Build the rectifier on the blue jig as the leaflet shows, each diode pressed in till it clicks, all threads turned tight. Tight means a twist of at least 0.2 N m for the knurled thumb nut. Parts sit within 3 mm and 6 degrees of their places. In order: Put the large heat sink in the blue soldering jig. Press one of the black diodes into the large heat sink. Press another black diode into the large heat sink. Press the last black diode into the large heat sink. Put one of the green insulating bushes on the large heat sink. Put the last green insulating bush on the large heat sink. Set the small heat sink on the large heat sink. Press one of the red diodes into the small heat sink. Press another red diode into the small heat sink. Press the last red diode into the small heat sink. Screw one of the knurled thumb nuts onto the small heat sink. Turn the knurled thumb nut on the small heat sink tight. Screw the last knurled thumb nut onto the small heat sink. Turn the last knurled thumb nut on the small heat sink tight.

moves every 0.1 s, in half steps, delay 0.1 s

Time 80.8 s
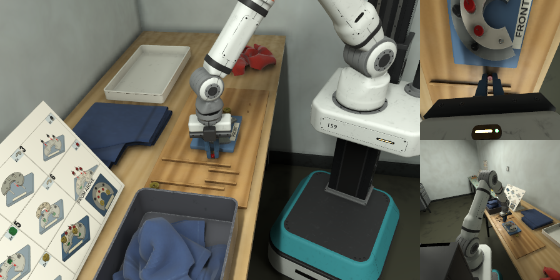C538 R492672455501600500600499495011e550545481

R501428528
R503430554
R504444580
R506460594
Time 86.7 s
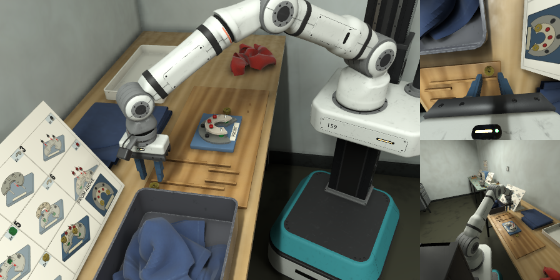C538 R454664427500600501402500522035e531572467

hold
hold
hold
R504512498
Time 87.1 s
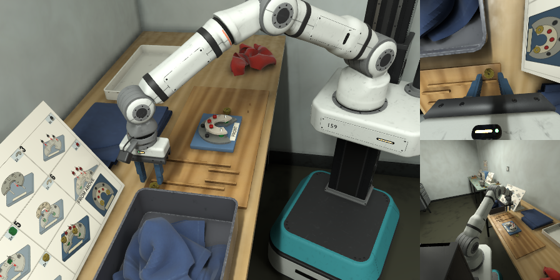C538 R453665426499600500402499522035e530573466

R508524497
R506528497
R502520500
R500510500
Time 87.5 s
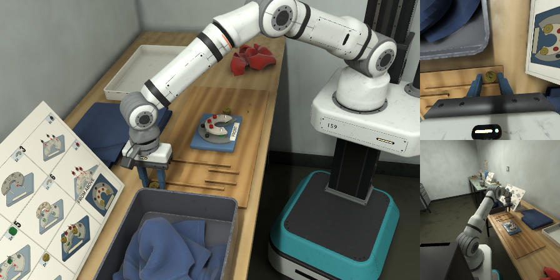C538 R454670426499600500402499522035e530574465

hold
R500500500
R500500500500500500465
hold
hold
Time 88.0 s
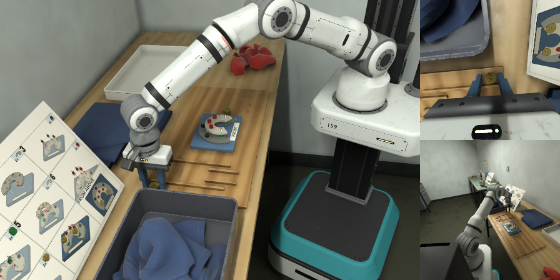C538 R454671426499600500402499522031e530574465

hold
hold
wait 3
R507472507500494500500
R516446518500482500500
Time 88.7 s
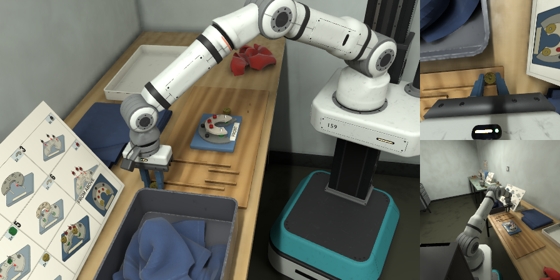C538 R454671426499600500402499522024e530575465

R541438544500452500500
R565454570500422498500
R581466584500404498500
R586472592500400498500
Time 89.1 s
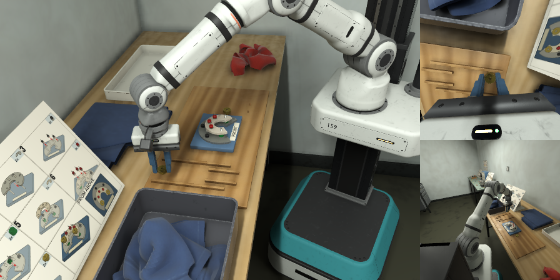C538 R462661434499600499401499490024e537561471

R588478594502398498500
R588478594502396498500
R588478594500396498500
R586478592500400498500
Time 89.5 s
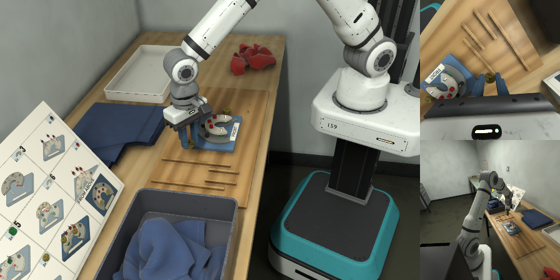C538 R480656453500600500433500426024e550544482

R579486584500408498500
R567494570500422500500
R543510546500452500500
R521522524502478500500
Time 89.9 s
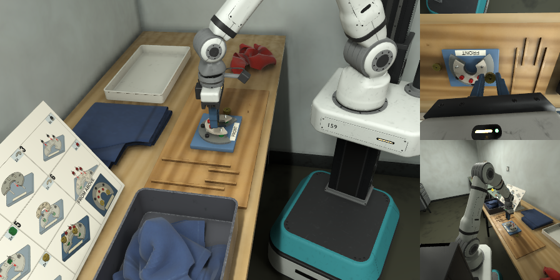C538 R496653471500600499492499400024e563534492

R507524509
R502516502
hold
hold
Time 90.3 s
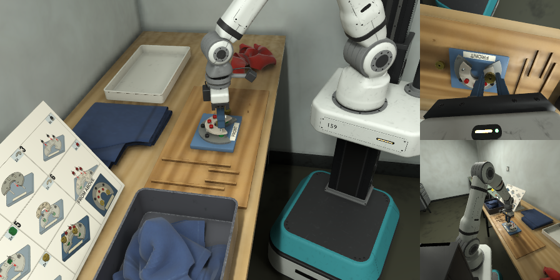C538 R499657474500600500502500400024e563534493

hold
hold
R498504500
R498506498
R500508498
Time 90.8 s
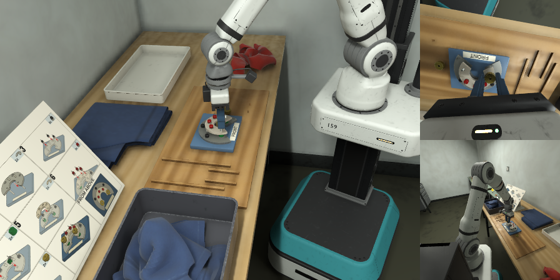C538 R499657474500600500502500400024e562534493

R500508500
R500508500
R500508500
hold
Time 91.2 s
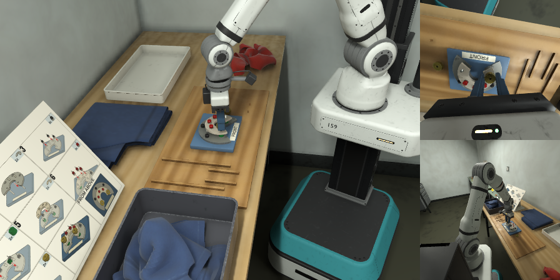C538 R499659474500600500502500400024e561534492

R498504498
hold
hold
R498504498500548500500
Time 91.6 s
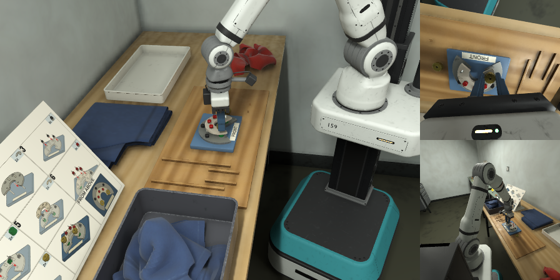C538 R499659474500600500502500400024e561535492

R498504498500598500500
R498502498500622500500
R498502500500624502500
R498502500500624502500
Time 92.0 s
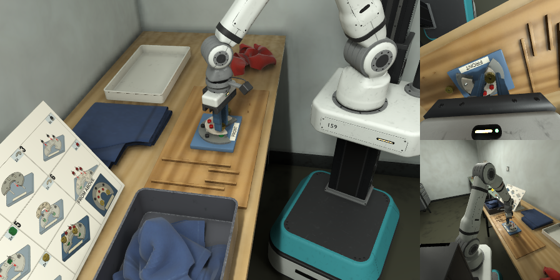C538 R499660474500600500440500420024e561535492

R498502500500624500500
R500502502500624500500
R500502502502624502500
R500502502502624500500
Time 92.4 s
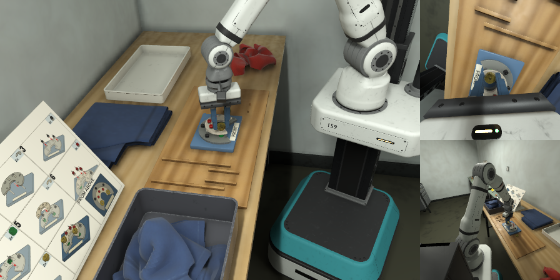C538 R499660474500600499400500495024e561535492

R502502502500624500500
R502502502500624500500
R502502502502624500500
R504502502502624500500
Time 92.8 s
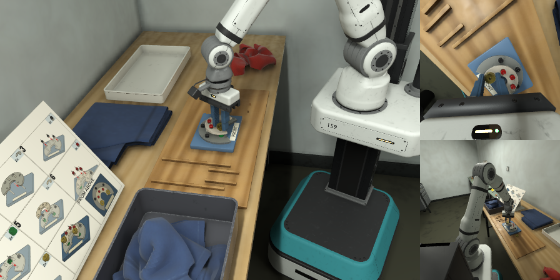C538 R498660474499600500433500574024e561535492

R504502502500624500500
R504502502500624500500
R504502502500624498500
R504502502500624498500
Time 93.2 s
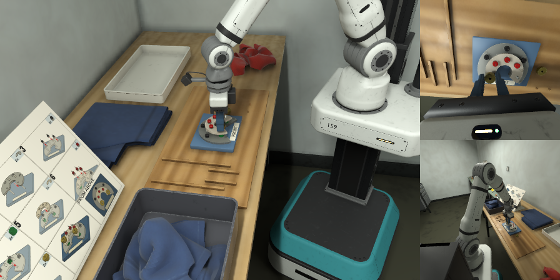C538 R498660474499600500515500599024e561535492

R506502501500626500500
R506502499502624500500
R504502500500624498500
R504502500500624500500
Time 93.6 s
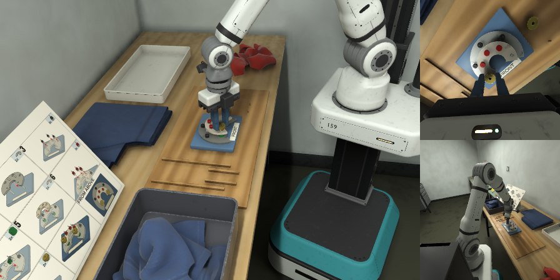C538 R499660474499600501586500551024e561535492

R504502500500624500500
R504502500500624500500
R504502500500624500500
R504502500500624500500
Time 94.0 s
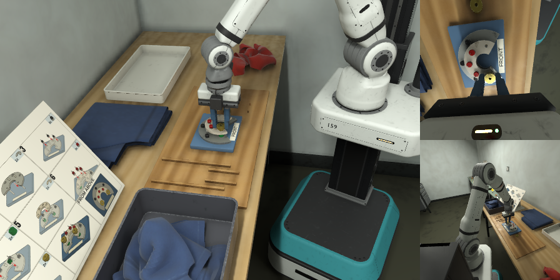C538 R499660474500600500594500465024e561535492

R502502500500616500510
R502502500500576500507
R502502502500526500500
R500500500500460500500
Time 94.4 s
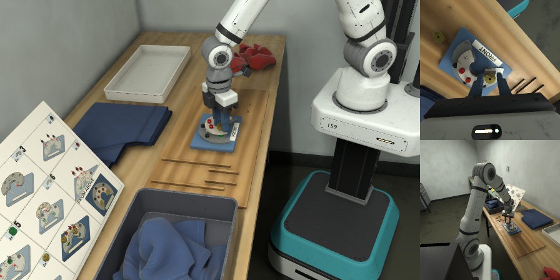C538 R499660474500600500553500415034e561535492

R500498500500408500500
R500498500500382500500
R500500500500376500500
R500500500500376498500
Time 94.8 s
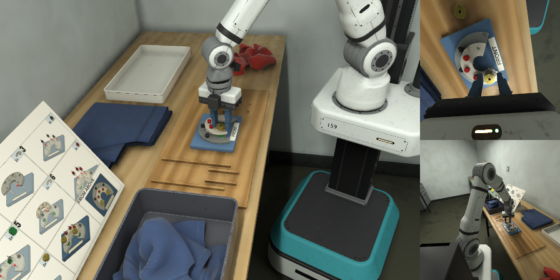C538 R499660474500600500593500464031e561535492

R500500500500376498500
R500500500498378500500
R500500500498378500500
R500500500500376500500
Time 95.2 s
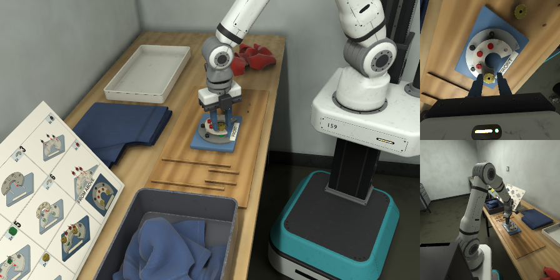C538 R499660474500600500587500550031e561535492

R498500500500376498500
R500498500500376498500
R500498502500378500500
R500500500500378500500
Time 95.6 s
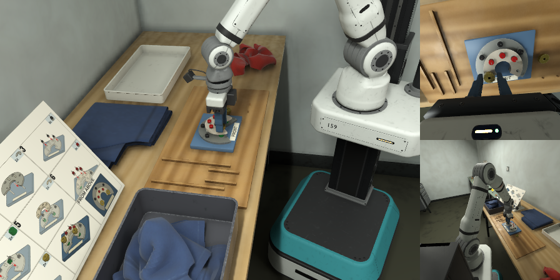C538 R499660474500600500516500599031e561535492

R500500500500376500500
R500500500500376498500
R500500500500378498500
R500500500500378500500
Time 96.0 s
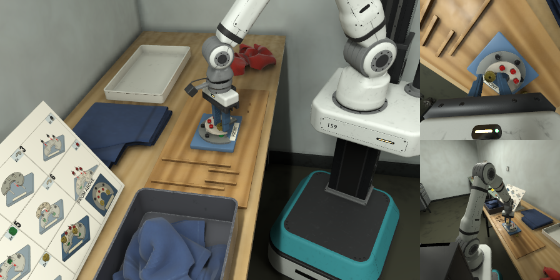C538 R499660474500600500433500575031e561535492

R500500500498376500500
R500498500498376500500
R500500500500376500500
R500500500500376500500
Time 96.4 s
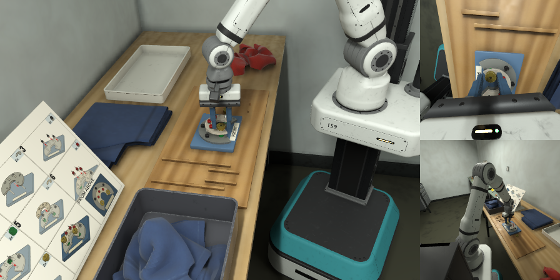C538 R499660474500600499400500495031e561534493

R502500500500378498500
R500500500500378498500
R500500500500376500500
R500500500498376500500
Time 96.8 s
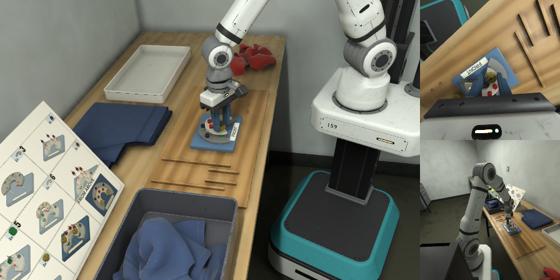C538 R499660474500600500441500420031e561535492

R500498500498384500469
R500500500500424500500
R500500500500468500500
hold
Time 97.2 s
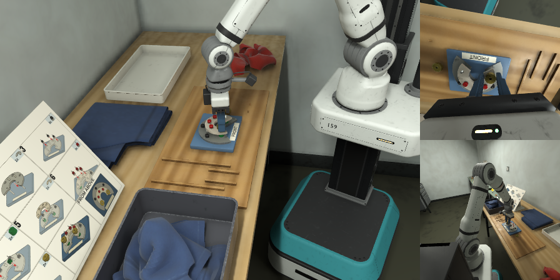C538 R499660474500600500504500400025e561535492

hold
hold
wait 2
R500500502500550500500
R500500502500600500500
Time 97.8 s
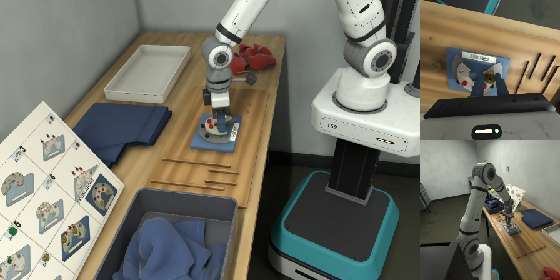C538 R499660474500600500502500400024e561535492

R500500502502624500500
R500500504502626500500
R500500504502626502500
R500500504502626500500
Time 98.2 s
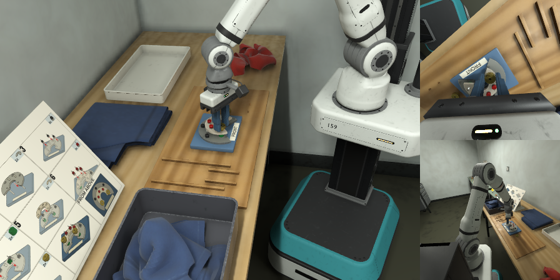C538 R499660474500600499425499433024e561535493

R503500506502626500500
R503500506502626500500
R503500506502626500500
R505500506502626500500
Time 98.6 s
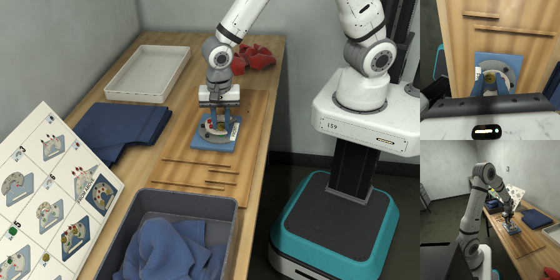C538 R499660474499600499401499516024e561535492

R505500506502626500500
R505500506502626500500
R505498506502626498500
R506498503502626498500
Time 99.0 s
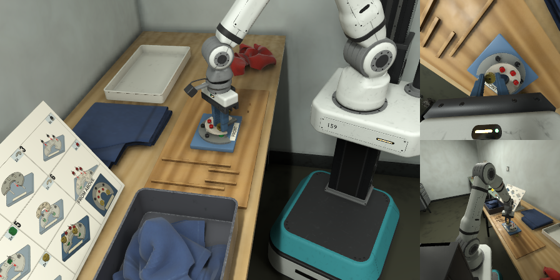C538 R498660474499600500450500587024e561535492

R506498503502626500500
R506498503500626500500
R506498503500626498500
R506498501500626498500
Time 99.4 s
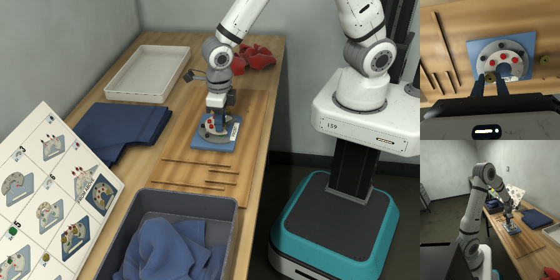C538 R498660474499600500536500593024e561535492

R506498501500626498500
R506498501502626500500
R506498501502626500500
R504498502500626500500
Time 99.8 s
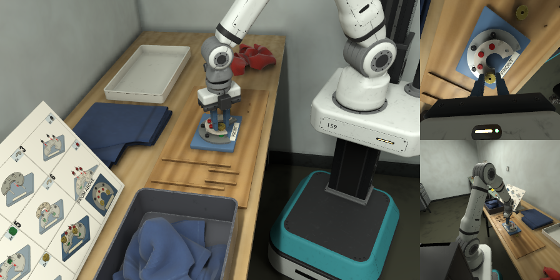C538 R499660474499600501595500530024e561535492

R504498500500626500500
R504498500500626500500
R504498500500626500500
R502498500500618500510
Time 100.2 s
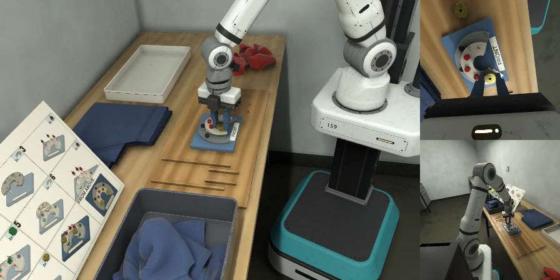C538 R499660474500600500583500445024e561535492

R502498500500578500507
R502498502500526500500
R502498502500460500500
R500500500500408500500
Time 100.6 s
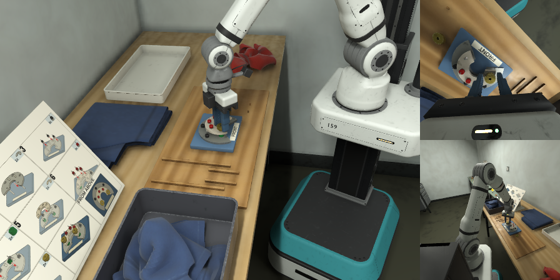C538 R499660474500600500555500416031e561535492

R500500500500382500500
R500500500500378500500
R500498500500376498500
R500500500500376498500
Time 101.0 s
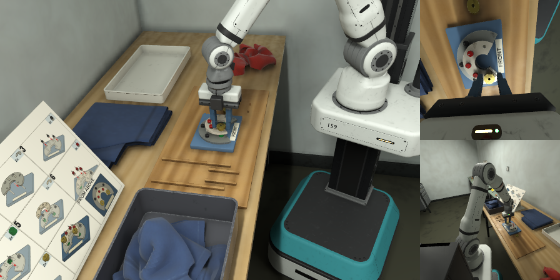C538 R499660474500600500599500484031e561535492

R500500500500376498500
R500500500498378500500
R500498500498378500500
R500500502500376500500
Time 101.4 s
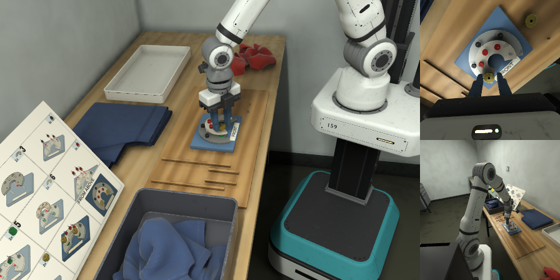C538 R499660474500600500575500566031e561535492

R500500500500376498500
R500500500500376498500
R498500500500378500500
R500500500500378500500
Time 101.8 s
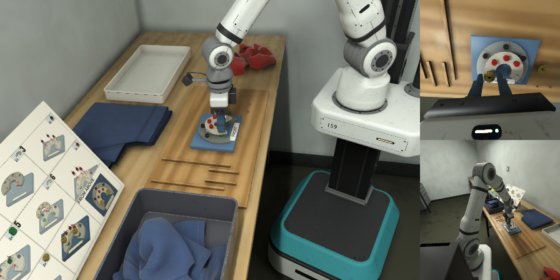C538 R499660474500600500495500600031e561535492

R500498500500376500500
R500498500500376498500
R500500500500376498500
R500500500500378500500
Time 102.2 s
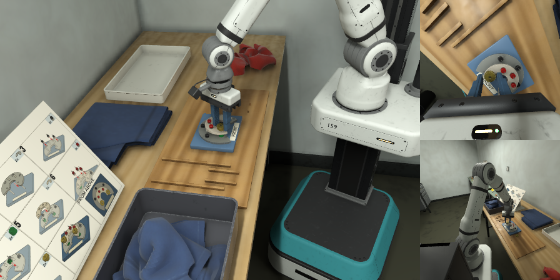C538 R499660474500600500419500559031e561534492

R500500500498378500500
R500500500498376500500
R500500500500376498500
R500500500500376500500
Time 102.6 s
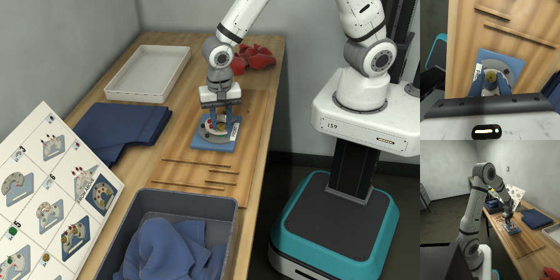C538 R499660474500600499403500475031e561535493

R500498500500378500500
R500500500500378500500
R500500500500376500500
R500500500498384498469
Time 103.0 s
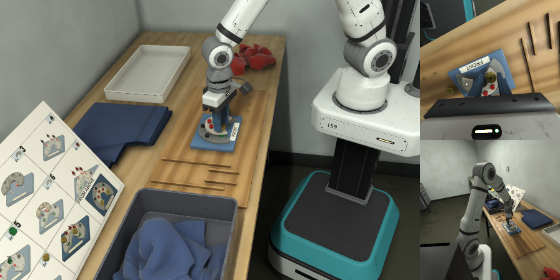C538 R499660474500600500458500409031e561535492

R500498500500424498500
R500500500500468500500
hold
hold
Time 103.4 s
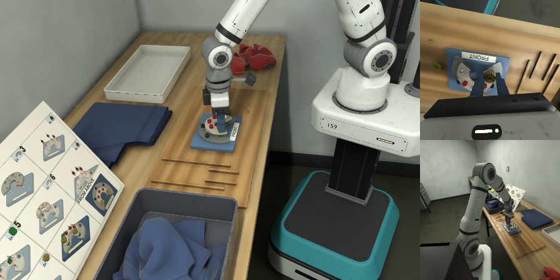C538 R499660474500600500503500400025e561535492

hold
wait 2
R502500502500550500500
R502500502500600500500
R502500502500622500500
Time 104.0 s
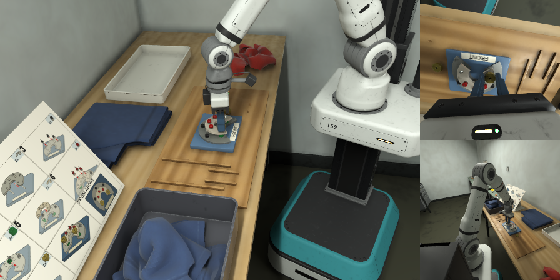C538 R499660474500600500491500400024e561535492

R502500502500624500500
R502500504500626500500
R502500504502626500500
R502500504502626500500
